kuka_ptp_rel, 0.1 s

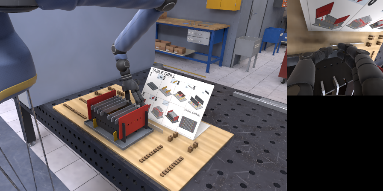R joints 90 30 -132 98 -74 -7 -91, 649 -346 87, -15 -39 -91, -32 -85 42, 12, tips 0 -18 176, 15 16 179, -15 17 178. Torso joints 898. Base. Camera -388 -810 725, 83 34 -44, 38 -92 2

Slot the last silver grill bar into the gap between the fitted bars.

PTP_REL {A1 -0.18, A2 -0.02, A3 -0.05, A4 -0.17, A5 0.13, A6 -0.10, A7 -0.08}
GRIP(12.1)
